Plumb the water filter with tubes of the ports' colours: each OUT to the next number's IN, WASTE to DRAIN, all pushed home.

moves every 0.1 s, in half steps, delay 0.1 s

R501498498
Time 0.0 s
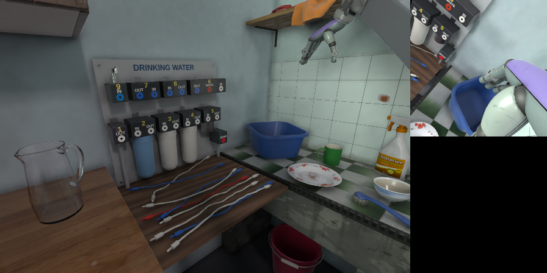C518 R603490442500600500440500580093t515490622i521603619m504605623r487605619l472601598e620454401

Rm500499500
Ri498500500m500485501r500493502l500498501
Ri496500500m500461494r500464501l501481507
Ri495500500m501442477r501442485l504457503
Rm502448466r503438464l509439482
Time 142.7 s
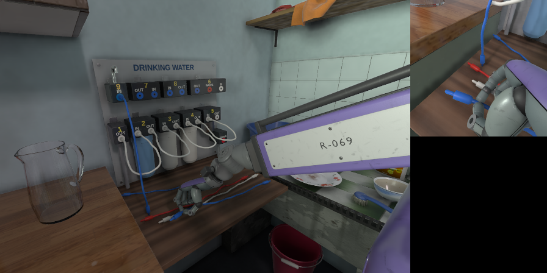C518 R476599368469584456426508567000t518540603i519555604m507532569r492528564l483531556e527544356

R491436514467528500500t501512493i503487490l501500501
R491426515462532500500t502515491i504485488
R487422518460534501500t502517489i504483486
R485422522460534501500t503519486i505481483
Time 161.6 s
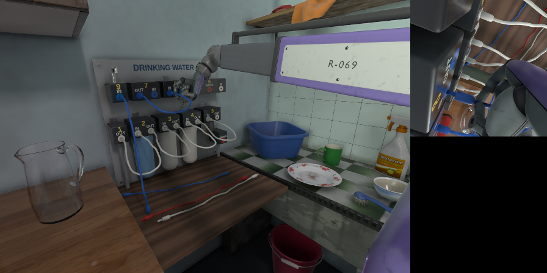C518 R464517440406513470515599495000t517540603i519555604m507532570r492529564l483531556e518485430

R491500514
R489500515
R488500516
R488500516
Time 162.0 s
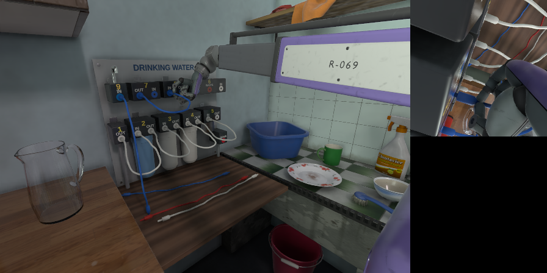C518 R462517441406513470515599495000t517540603i519555604m507532570r492529564l483531556e517485432

R490502517
hold
hold
R499500502
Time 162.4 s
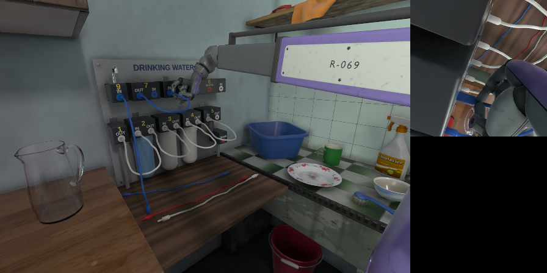C518 R462517442405513470515599495000t517540603i519555604m507532570r492529564l483531556e516486433

R504498495
R506498496
hold
Rt504521484i505479481
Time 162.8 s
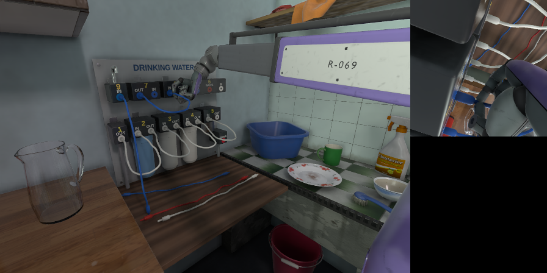C518 R462517442405513470515599495000t517540603i519555604m507532570r492529564l483531556e517485431

Rt503517488i504482485m500500499r500500498l500500499
Rt502512492i503486489m500499498
Rt503510493i503488491m500499500r500499499l501500500
Rt502502497i501497496m500501507r499500503l500501504
Rt501493501i499508500m499503514r499501510l500500509
Rt501490502i498512502m500503511l499501513
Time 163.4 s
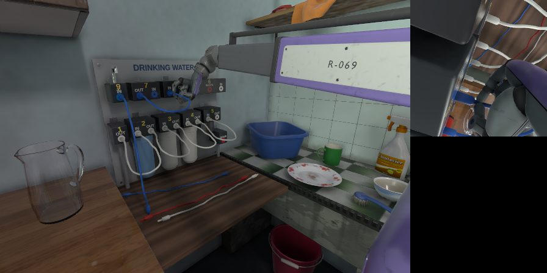C518 R462517442405513470515599495000t517539603i519556603m507532573r492528565l483531557e517485432

Rt501488502i498513502
Rt500493502i498507502m500501503r500501503
Rt500498499i500502500m500501503r500501503l500501504
Rt500500499r500501503
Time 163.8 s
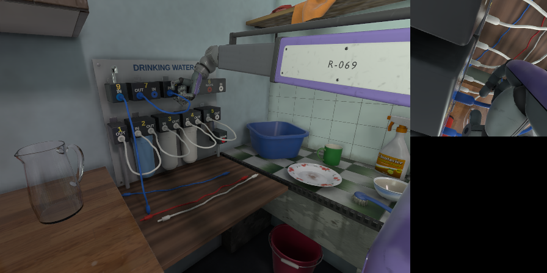C518 R462517442405513470515599495009t518528605i517568605m507535583r492530575l482532568e517485432

Rm500501503r500501503
Rm499501503
R511496501
R530494507
R546500506497500507500
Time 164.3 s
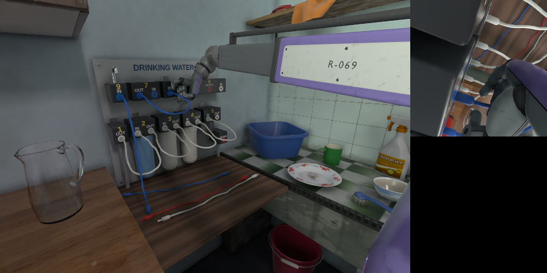C518 R464517442405513470515599495009t518528604i518568605m506536586r492531578l481532570e519485432

R552516493488502521500
R551536476479506530500
R548554454474508536500
R538562438470512537500
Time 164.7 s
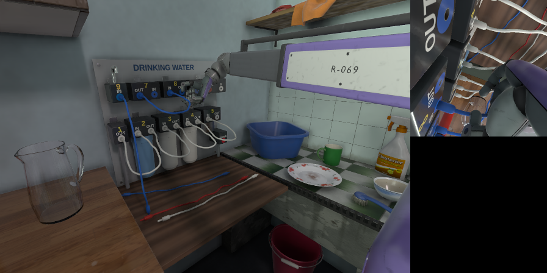C518 R473521440404495472499599485009t518528604i518568605m506536586r492531578l481532570e533500429

R530564428468514536500
R519562423467516533500
R513562420464520529500
R505560418462522524500
